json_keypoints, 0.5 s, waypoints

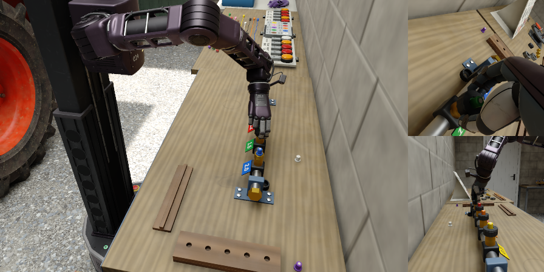R 545 -137 951, 0 0 -100, 20 -98 0, 30, tips 12 17 105, 21 60 105, 6 60 105, -8 35 48, -18 33 44. Base. Camera 512 -911 1495, -15 79 -60, 98 19 0
{"arm": {"points": [545.6, -137.3, 1070.7, 540.5, -112.3, 950.8, 550.5, -161.6, 950.7], "thumb": [12.0, 17.4, 104.7], "index": [20.7, 60.4, 105.4], "middle": [5.6, 60.2, 105.5], "ring": [-8.3, 34.6, 48.0], "little": [-18.3, 33.4, 44.1]}, "base": [0.0, 0.0, 0.000]}

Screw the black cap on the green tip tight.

{"arm": {"points": [545.9, -137.3, 1070.5, 515.9, -128.1, 950.8, 573.6, -145.1, 950.2], "thumb": [12.8, 13.0, 104.7], "index": [19.7, 64.8, 105.4], "middle": [5.7, 65.9, 105.6], "ring": [-8.3, 34.8, 52.8], "little": [-17.5, 32.9, 48.2]}, "base": [0.0, 0.1, 0.000]}
